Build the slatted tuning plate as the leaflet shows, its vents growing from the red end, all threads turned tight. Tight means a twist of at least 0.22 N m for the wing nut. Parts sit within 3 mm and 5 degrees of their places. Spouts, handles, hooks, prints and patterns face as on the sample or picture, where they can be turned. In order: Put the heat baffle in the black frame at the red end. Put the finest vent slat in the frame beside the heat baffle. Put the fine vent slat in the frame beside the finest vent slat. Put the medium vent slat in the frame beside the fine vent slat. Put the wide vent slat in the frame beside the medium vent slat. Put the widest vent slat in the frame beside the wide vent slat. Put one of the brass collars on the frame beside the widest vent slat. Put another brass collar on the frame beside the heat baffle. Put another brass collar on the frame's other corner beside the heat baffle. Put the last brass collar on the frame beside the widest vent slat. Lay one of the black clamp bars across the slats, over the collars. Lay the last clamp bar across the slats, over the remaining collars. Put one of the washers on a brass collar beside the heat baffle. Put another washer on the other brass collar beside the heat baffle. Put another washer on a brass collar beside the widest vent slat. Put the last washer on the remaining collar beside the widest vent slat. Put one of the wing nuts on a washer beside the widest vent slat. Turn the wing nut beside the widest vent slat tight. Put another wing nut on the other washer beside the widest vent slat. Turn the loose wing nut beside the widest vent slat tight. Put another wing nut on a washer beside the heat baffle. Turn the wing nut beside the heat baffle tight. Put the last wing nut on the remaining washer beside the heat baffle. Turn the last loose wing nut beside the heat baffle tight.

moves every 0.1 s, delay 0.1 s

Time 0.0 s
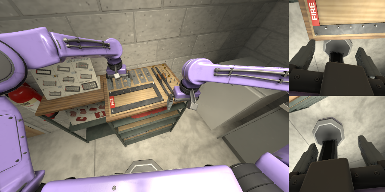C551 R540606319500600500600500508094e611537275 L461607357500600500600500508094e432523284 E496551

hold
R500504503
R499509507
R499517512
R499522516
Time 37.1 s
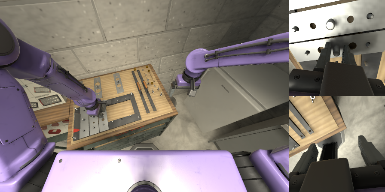C558 R546614324500600500600500501094e577508265 L427654311500600500502500600028e432519287 E500558

L500489499
L495482504500500500506
L486477511e490488483
L474478522e482493488
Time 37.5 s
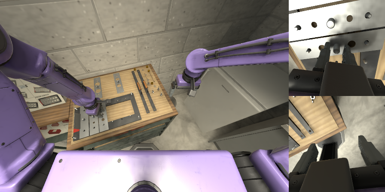C558 R546614324500600500600500501094e577508265 L426650312500600500502500600034e432515283 E500558

L461486531e475502498
L453494538e473510508
L449499541e472516513
L449500541500500500500e472519515
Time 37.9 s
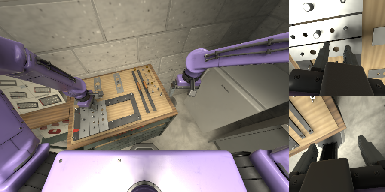C558 R546614324500600500600500501094e577508265 L413645323500600500502500600034e422518284 E500558

L450500541
L450500540
L450500541
L449500541
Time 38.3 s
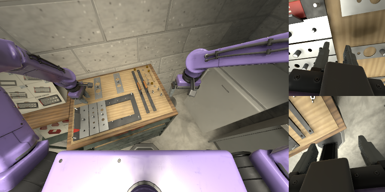C558 R546614324500600500600500501094e577508265 L395645337501600500502500600034e412526289 E500558

L450500541
L453500539
L459500535
L467500528
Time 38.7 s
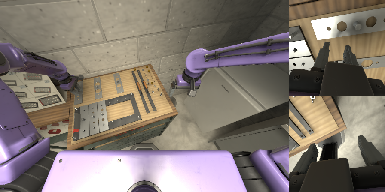C558 R546614324500600500600500501094e577508265 L378645351501600499502501600034e405537294 E500558

L477499520
L486499512
hold
L499500502
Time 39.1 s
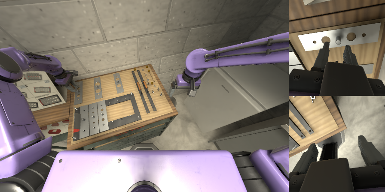C558 R546614324500600500600500501094e577508265 L369645358500600500502500600034e402543296 E500558

hold
hold
hold
L500507500
L500515500
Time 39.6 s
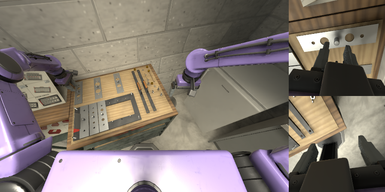C558 R546614324500600500600500501094e577508265 L369646358500600500502500600034e402544296 E500558

L500523500
L501525500
L501522500
L500516500
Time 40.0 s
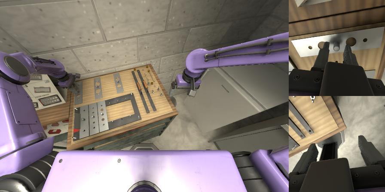C558 R546614324500600500600500501094e577508265 L369654358500600500502500600034e401549299 E500558

L500508500
hold
hold
L500500500500500500466
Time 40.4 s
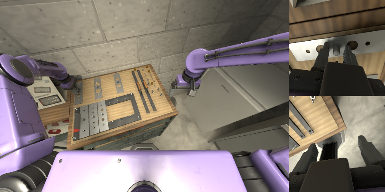C558 R546614324500600500600500501094e577508265 L369656358500600500502500600034e401550299 E500558

hold
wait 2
L500499500
L500492500
L501482499
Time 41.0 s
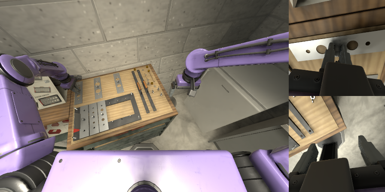C558 R546614324500600500600500501094e577508265 L369656358500600500502500600014e401550299 E500558

L507470496
L516464490
L532468481
L546478473e520458483
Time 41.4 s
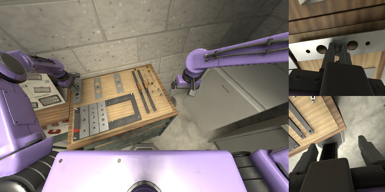C558 R546614324500600500600500501094e578508265 L373647356500600500502500600014e405539295 E500558

L555490467
L559496465
L559498464
L559499465
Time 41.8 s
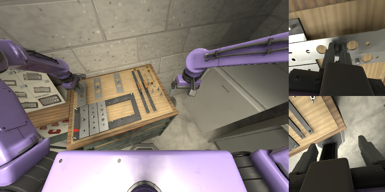C558 R546614324500600500600500501094e577508265 L391643345500600501502499600014e414526290 E500558

L559499464
L559499465
L559499464
L559499465
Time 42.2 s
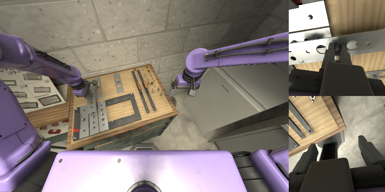C558 R546614324500600500600500501094e577508265 L409643334500600500502500600014e423520286 E500558

L559500465
L557500466
L551502469
L543504474
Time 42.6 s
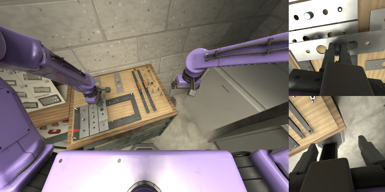C558 R546614324500600500600500501094e577508265 L432643321500600500502500600014e438514280 E500558

L528509483
L514513491
L504511497
hold
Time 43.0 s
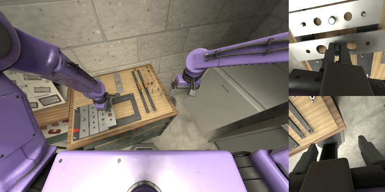C558 R546614324500600500600500501094e577508265 L441646316500600500502500600014e442515282 E500558

hold
hold
hold
hold
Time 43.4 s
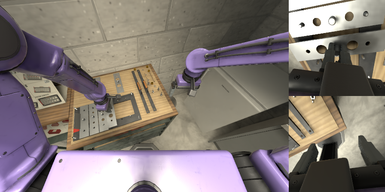C558 R546614324500600500600500501094e577508265 L441647315500600500502500600014e442515282 E500558

L500503500
L500506500500501500500
L500508500
L500508500
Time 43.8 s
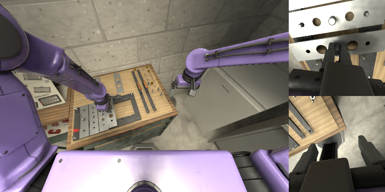C558 R546614324500600500600500501094e577508265 L441649315500600500503500600014e442516284 E500558

L500508500
L500509500
L500509500
L501508500
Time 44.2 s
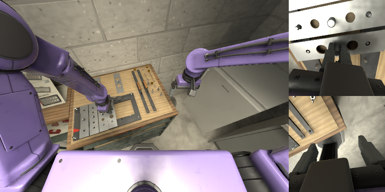C558 R546614324500600500600500501094e577508265 L441652316500600500503500600014e442519287 E500558

hold
hold
L500500499
hold
hold
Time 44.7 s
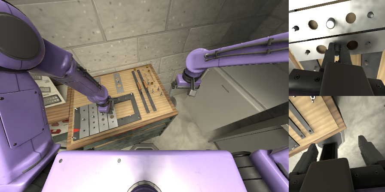C558 R546614324500600500600500501094e577508265 L441654316500600500503500600014e442520288 E500558

L500499500
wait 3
L500500500500500500514
hold
L500501499
hold
hold
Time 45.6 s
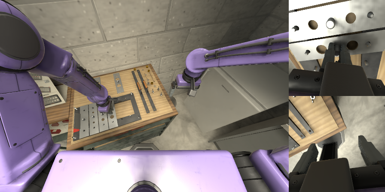C558 R546614324500600500600500501094e577508265 L441654316500600500503500600022e442520288 E500558

hold
L500497500
L500491500
L500483503500500500506
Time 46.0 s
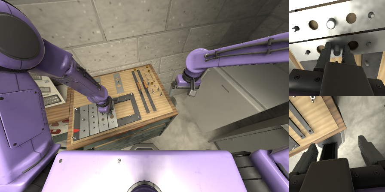C558 R546614324500600500600500501094e577508265 L441653315500600500503500600028e442519287 E500558

L501474509
L501472521
L501478538
L501488552
